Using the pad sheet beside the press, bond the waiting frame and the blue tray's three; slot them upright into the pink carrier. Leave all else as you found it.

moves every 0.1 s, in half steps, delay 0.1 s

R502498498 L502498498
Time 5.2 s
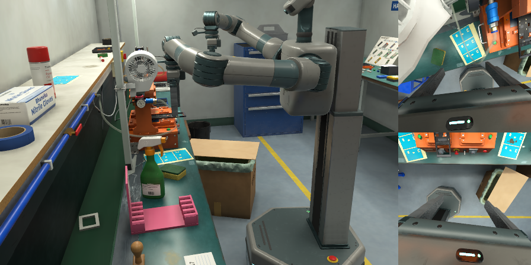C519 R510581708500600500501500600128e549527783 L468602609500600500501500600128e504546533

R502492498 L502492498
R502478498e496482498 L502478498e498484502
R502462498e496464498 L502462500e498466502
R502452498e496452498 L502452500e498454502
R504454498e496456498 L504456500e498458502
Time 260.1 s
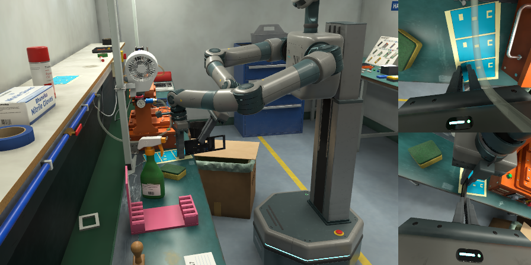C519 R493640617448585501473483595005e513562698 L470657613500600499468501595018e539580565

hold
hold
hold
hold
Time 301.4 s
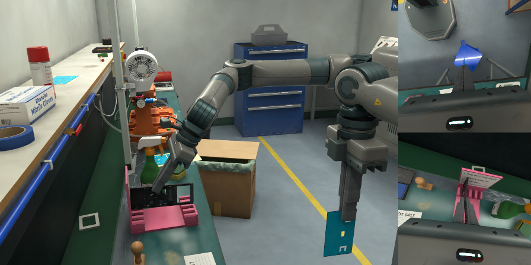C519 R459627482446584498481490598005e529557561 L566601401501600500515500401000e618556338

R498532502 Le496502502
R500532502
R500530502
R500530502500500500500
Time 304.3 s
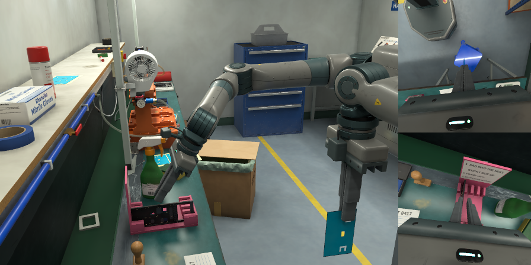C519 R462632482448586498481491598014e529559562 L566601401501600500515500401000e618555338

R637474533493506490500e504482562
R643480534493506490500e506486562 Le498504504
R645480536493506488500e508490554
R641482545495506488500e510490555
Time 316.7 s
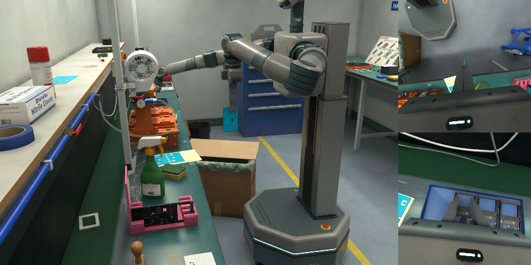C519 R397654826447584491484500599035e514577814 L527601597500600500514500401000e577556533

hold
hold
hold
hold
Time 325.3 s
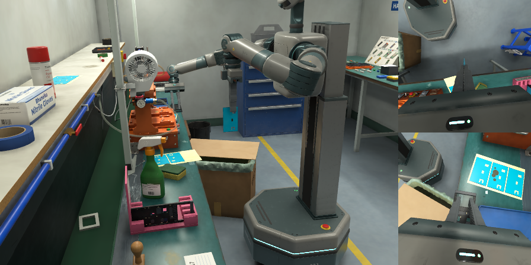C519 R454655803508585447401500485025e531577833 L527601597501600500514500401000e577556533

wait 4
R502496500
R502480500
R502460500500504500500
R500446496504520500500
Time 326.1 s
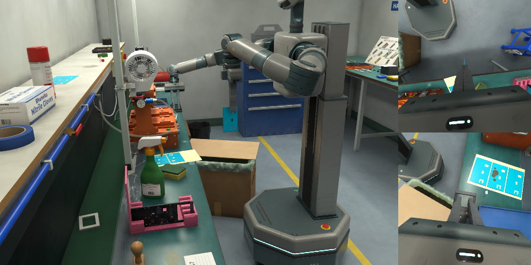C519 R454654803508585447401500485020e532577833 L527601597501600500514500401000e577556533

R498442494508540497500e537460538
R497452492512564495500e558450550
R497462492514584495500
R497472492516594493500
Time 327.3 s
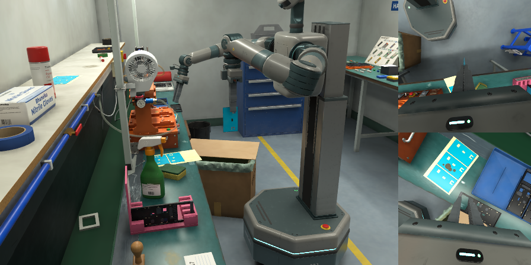C519 R452642802470594486460501592020e549563847 L527601597501600500514500401000e577556533

R500496506501616492500
R502498506501622492500
R504498504502626494500e441504462
R506500502502630496500
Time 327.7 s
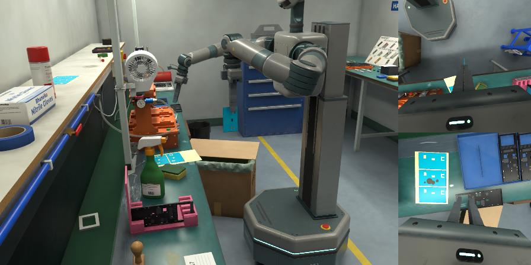C519 R452642803472596505523501597020e543563844 L527601597501600500514500401000e577556533

R508500499504632500500
R510500495504632502500e434506448
R512502493504622504500e434506446
R512502493504606504500
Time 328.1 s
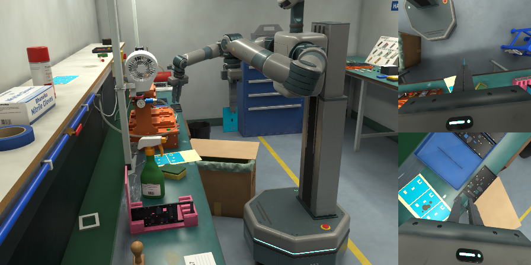C519 R453642802484596523581499558020e534564837 L527601597501600500514500401000e577556533

R510500493504582504500
R508498495504560502500
R506498498502534502500
hold
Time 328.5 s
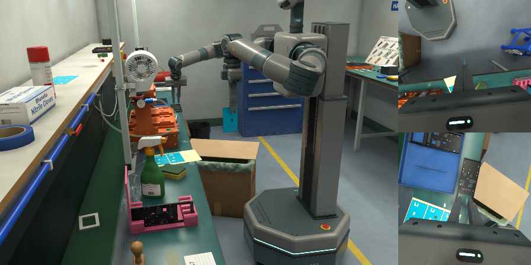C519 R454642801495595530599500517020e527565831 L527601597501600500514500401000e577556533

hold
R502498500500502500500
hold
hold
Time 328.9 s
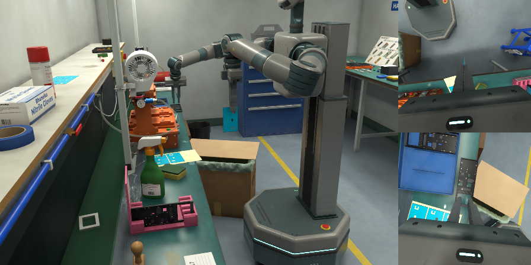C519 R454642801496595531599500513020e526565830 L527601597500600500514500401000e577556533

R502514500
R502532498
R502550498
R502558498
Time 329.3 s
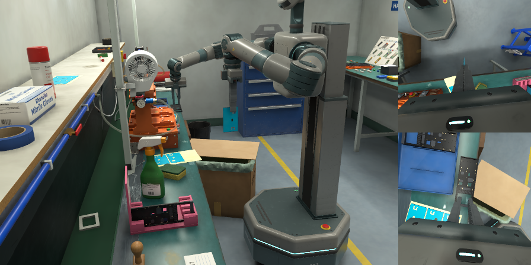C519 R454645801496595531599500513020e525566830 L527601597500600500514500401000e577556533

R502552498
R502542498
R502532500
R502526500
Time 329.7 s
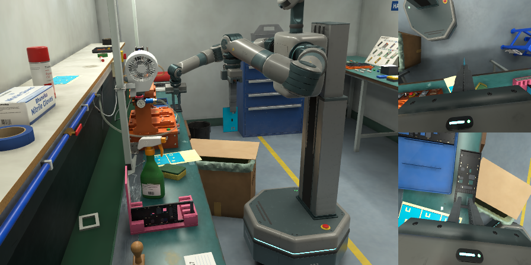C519 R454654801496595531599500512020e525570829 L527601597501600500514500401000e577556533

hold
hold
hold
R502504500500500500522
hold
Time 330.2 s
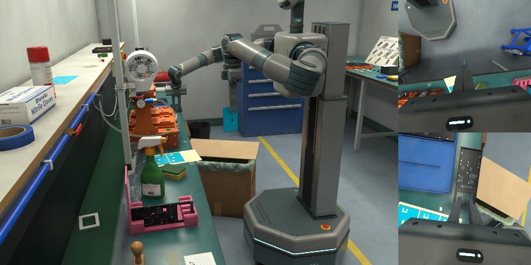C519 R454656801496595531599500513020e525571828 L527601597500600500514500401000e577556533

hold
hold
hold
hold
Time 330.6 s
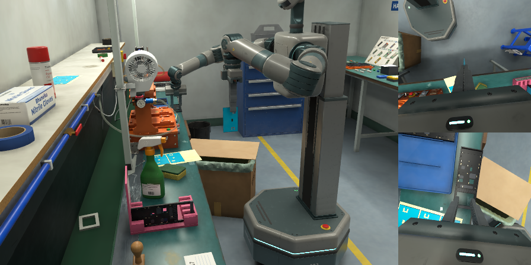C519 R454656801496595531599500513035e524571828 L527601597501600500514500401000e577556533

hold
hold
hold
hold
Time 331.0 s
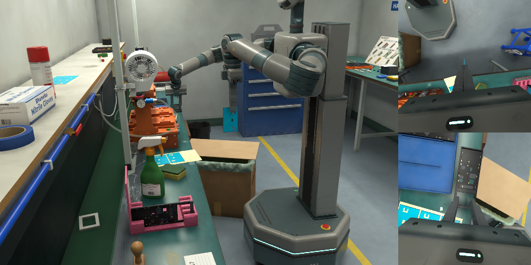C519 R454656801496595531599500513035e524571828 L527601597501600500514500401000e577556533

hold
hold
hold
hold
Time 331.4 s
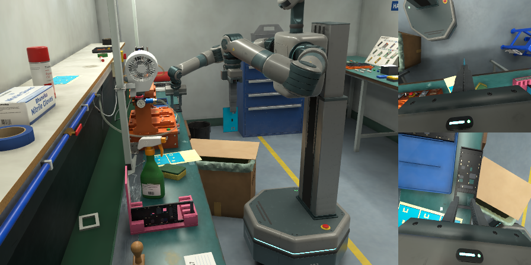C519 R454656801496595531599500513035e524571828 L527601597501600500514500401000e577556533

hold
hold
hold
hold
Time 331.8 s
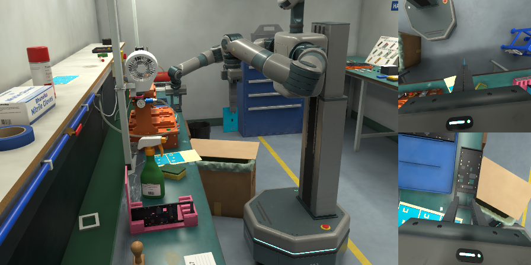C519 R454656801496595531599500513035e524571828 L527601597501600500514500401000e577556533

hold
hold
hold
hold
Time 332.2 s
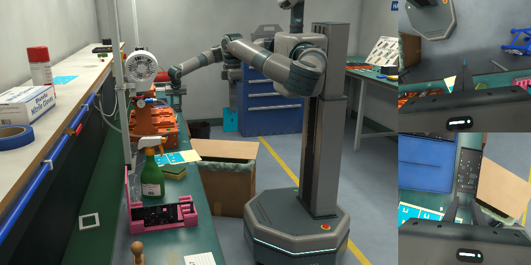C519 R454656801496595531599500513035e524571828 L527601597501600500514500401000e577556533

hold
hold
hold
hold
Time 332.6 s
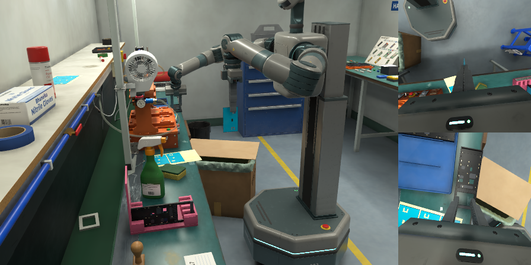C519 R454656801496595531599500513035e524571828 L527601597501600500514500401000e577556533

hold
hold
hold
hold
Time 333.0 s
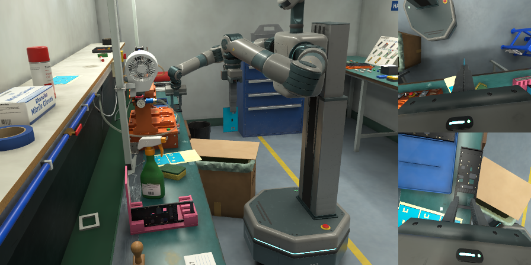C519 R454656801496595531599500513035e524571828 L527601597501600500514500401000e577556533

hold
hold
hold
hold
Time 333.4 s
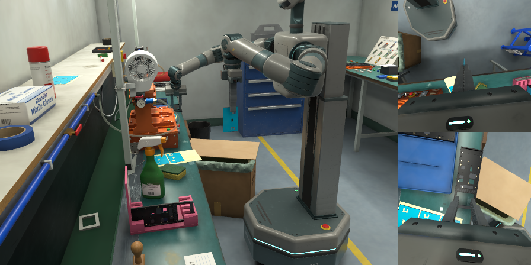C519 R454656801496595531599500513035e524571828 L527601597501600500514500401000e577556533

hold
hold
hold
hold
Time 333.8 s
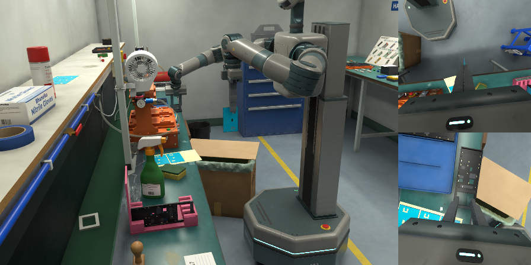C519 R454656801496595531599500513035e524571828 L527601597501600500514500401000e577556533

hold
hold
hold
hold
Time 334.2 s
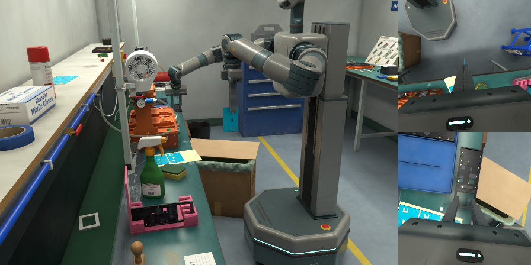C519 R454656801496595531599500513035e524571828 L527601597501600500514500401000e577556533

hold
hold
hold
hold
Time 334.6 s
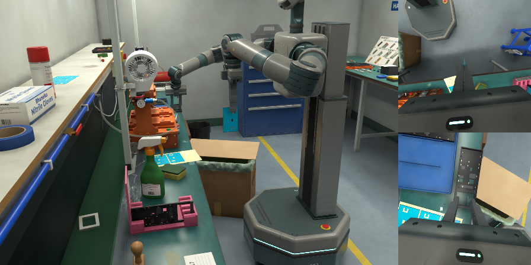C519 R454656801496595531599500513035e524571828 L527601597501600500514500401000e577556533

hold
hold
hold
hold
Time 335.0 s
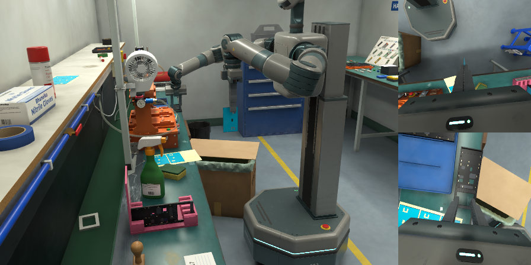C519 R454656801496595531599500513035e524571828 L527601597501600500514500401000e577556533

hold
hold
R504502502
R504490502
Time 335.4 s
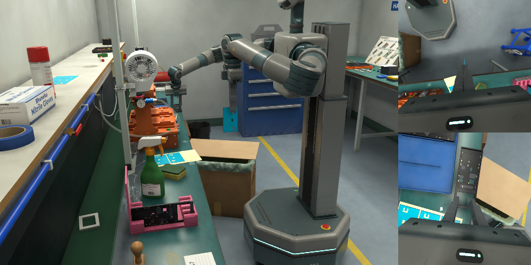C519 R454656801496595531599500513035e524571828 L527601597501600500514500401000e577556533

R504476502e498486500
R504460502e498476502
R504448500e498474502
R502444500
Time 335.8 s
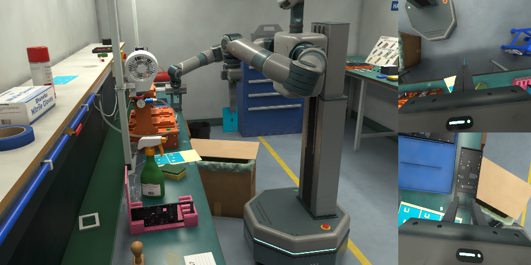C519 R454654801496595531599500513035e525570829 L527601597501600500514500401000e577556533

R502444498
R500446500
R502454500
R502468500
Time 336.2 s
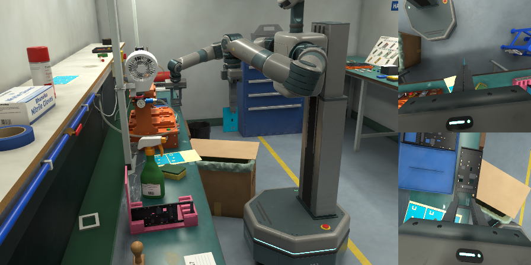C519 R454645801496595531599500513035e525566830 L527601597501600500514500401000e577556533

hold
R502492500
hold
hold
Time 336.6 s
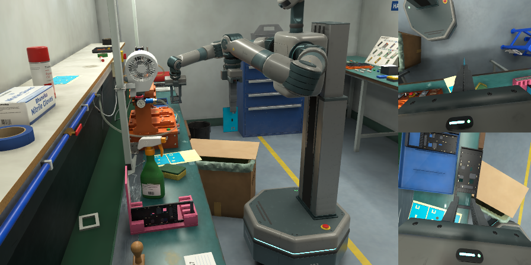C519 R454641801496595531599500513035e525564830 L527601597501600500514500401000e577556533

hold
hold
R502498502
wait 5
B499501500
B498503500
R502498500 B496504500
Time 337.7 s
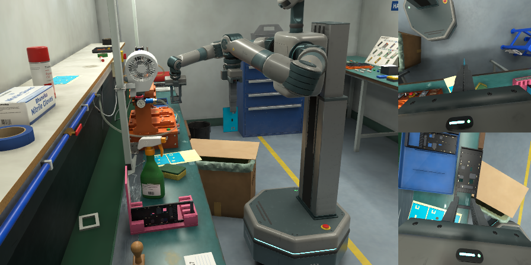C519 R454641801496595531599500513035e526564830 L527601597501600500514500401000e578556533

B495505500
B495506499
B495507499
B494507500
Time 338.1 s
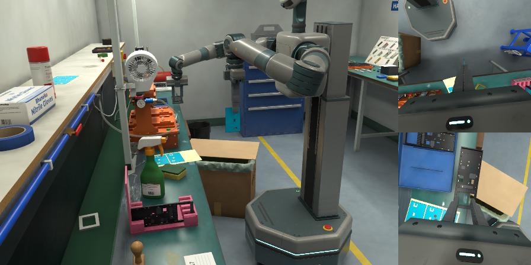C519 R457641799496595531599500512035e528564828 L529601595500600500513500401000e580556531

B494507500
B493508499
B493508499
B493508500
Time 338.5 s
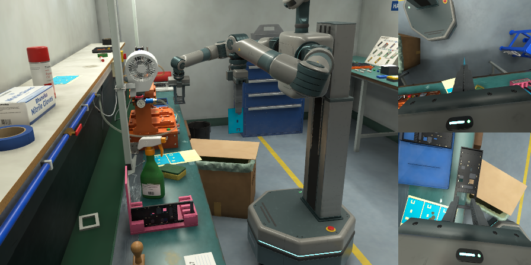C519 R460641797496595531599500512035e531565826 L532601593501600500513500401000e582556529

B494507500
B494507500
B495507499
B495506499
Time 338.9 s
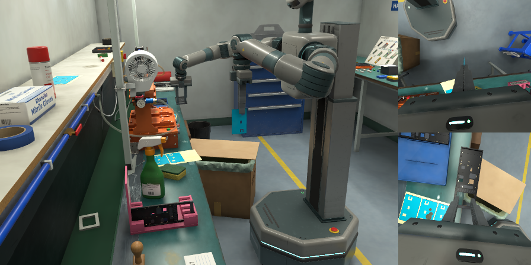C519 R463641794496595531599500512035e534565823 L535601590501600500513500401000e585556526

B496505500
B496504500
hold
B499501500
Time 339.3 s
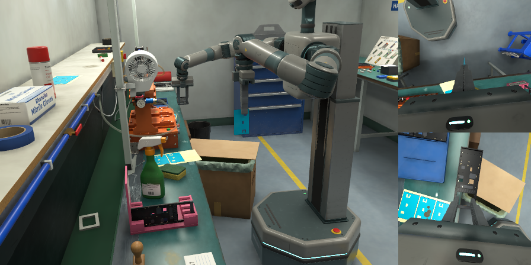C519 R466641792496595531599500512035e537565821 L537601588501600500513500401000e587556524

hold
B498502500
B496504500
B495506500
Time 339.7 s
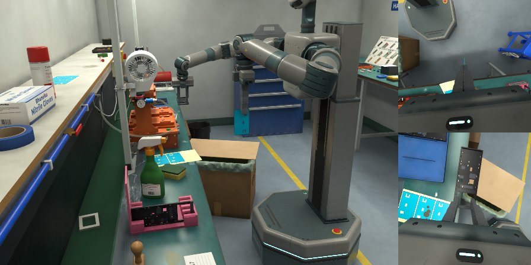C519 R466642792496595531599500512035e537565820 L537601588501600500513500401000e588556523

B496505500
hold
hold
hold
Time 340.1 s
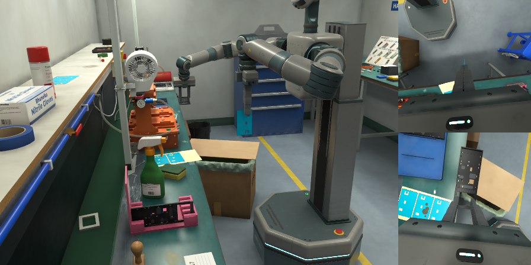C519 R468641790496595531599500512035e539564819 L540601586500600500513500401000e590556522

hold
hold
hold
hold
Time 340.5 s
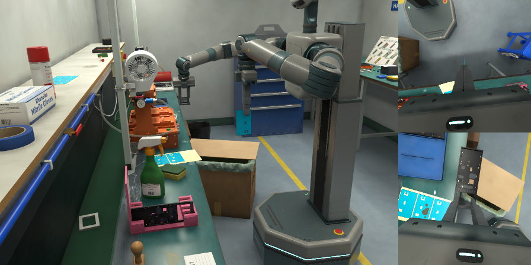C519 R468641790496595531599500512035e539565819 L539601586501600500513500401000e590556522

hold
hold
R515486489496500500500
R530470474492500499500
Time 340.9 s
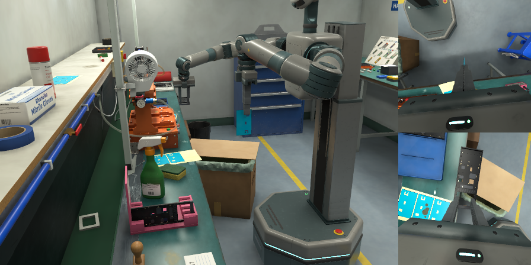C519 R468641790496595531599500512035e539565819 L539601586501600500513500401000e590556522

R553448454488500499500
R570430437484500497500
R581420426480500497500
R589412420476500496500
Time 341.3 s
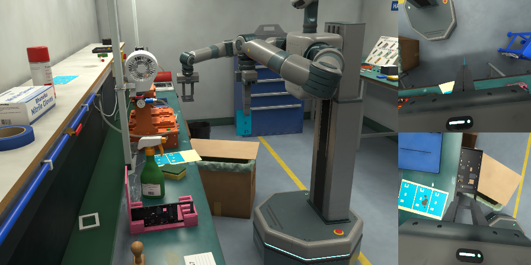C519 R476634783497597524599500512035e542563822 L539601586501600500513500401000e590556522

R591410416474500496500
R590410412470500494500e526472522 L500498502
R580416408464500494500e523474520 L491496517
R570424409457500493500e525482520 L480494535
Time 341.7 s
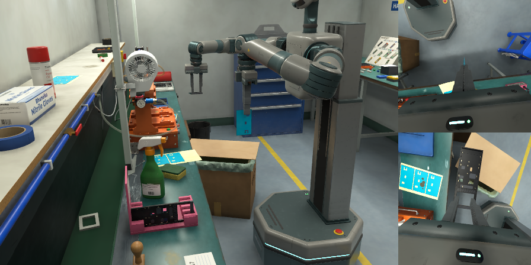C519 R489620769498600510599501512035e547559826 L539601586501600500513500401000e590556522

R554436412451498491500e523492518 L464492565
R541446417449498491500e525498520 L450490588e399478549
R529456422447500492500e525502518 L439488606e384470562
R519462427445500492500 L434486615e377468576
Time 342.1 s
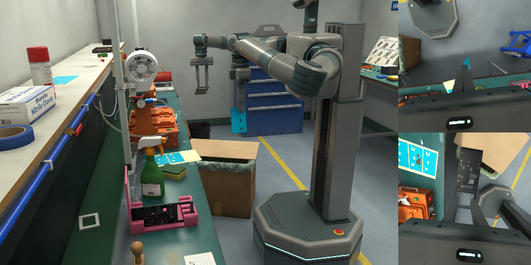C519 R497610756502599485599500513035e551556829 L533600596501600500513500401000e579555526

R513466431445500492500 L432486619e379462584
R508470433445500492500 L432486619e386456592
R504474436447500494500 L432486619e394462593
R502478436447500494500 L432486619e400470597
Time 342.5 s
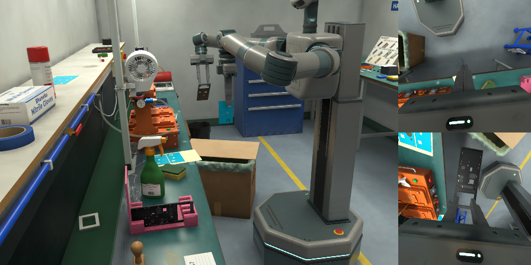C519 R499605744506590457599500513035e555558832 L522598615501600500513499401000e560549539

R500480434447500494500 L430486619
R497482430447500494500 L430486621
R495488428447502494500 L430486621
R497492424447502494500 L432486619
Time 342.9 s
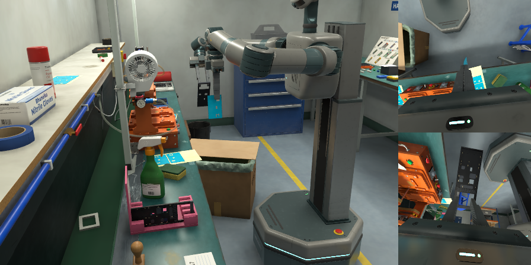C519 R499602734509574433599500513035e558561833 L511596634501600500513499401000e544544556

R495498420447502494500 L434486615
R492504418447500494500 L437486606e443486608
R488512413447500494500 L448490590502502504500
R486520409447500494500 L460492567
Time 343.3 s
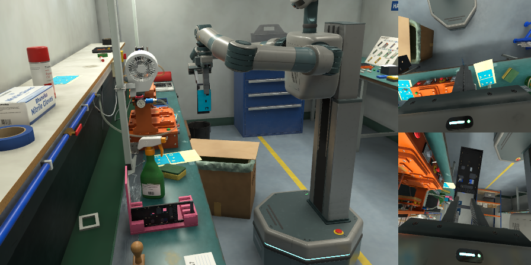C519 R498602722512551415599500513035e557568832 L500594653501600500513499401000e533542574

R486524405449502493500 L479496540
R485528403449502493500 L491496519500500502500
R485528403449502493500e473632434
R484528405449502493500e481650421
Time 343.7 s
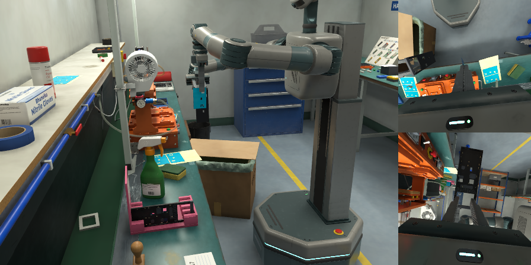C519 R495607707513525404599500513035e553581827 L496593660500600500513500401000e529541583

R486524417454502495500e490650416
R487520433462502495500e499630422
R493512456474502498500e502590444
hold
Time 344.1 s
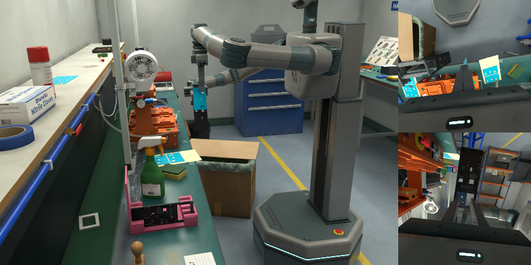C519 R492611694513501401599500513035e550603815 L496593660500600500513500401000e529541583

hold
R502498496498500500500
hold
hold
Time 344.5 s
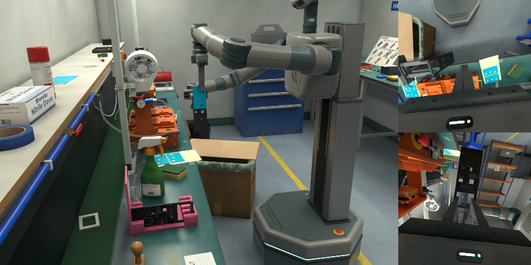C519 R492611692513496401599500513035e551609811 L496593660500600500513500401000e529541583

hold
hold
R504496498 L502498496
L504498494
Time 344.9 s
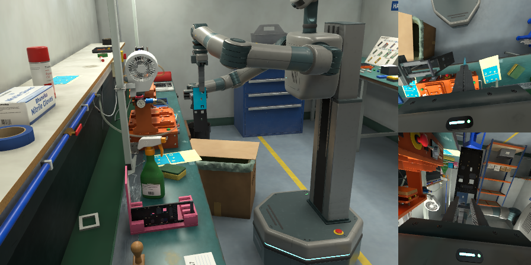C519 R492611692513496401599500513035e551610811 L496593660500600500513500401000e529541583

hold
hold
R502498498
hold
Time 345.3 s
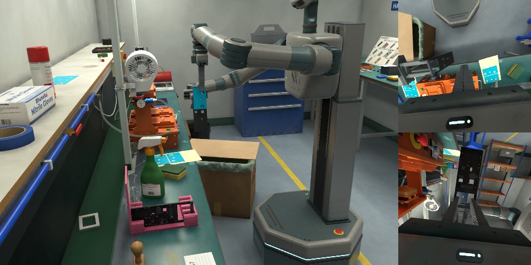C519 R492611692513496401599500513035e551609811 L496593659500600500513500401000e529541583

hold
hold
hold
hold
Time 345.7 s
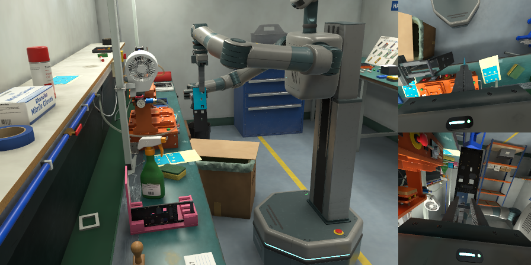C519 R492611692513496401599500513035e551609811 L496593659500600500513500401000e529541583

hold
hold
hold
hold
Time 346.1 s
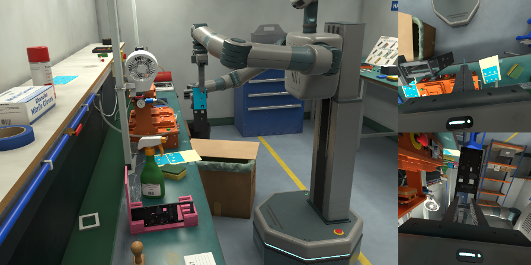C519 R492611692513496401599500513035e551609811 L496593659500600500513500401000e529541583

hold
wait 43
R501480490e493504490
R501458480e491508485
R500432468e486512477
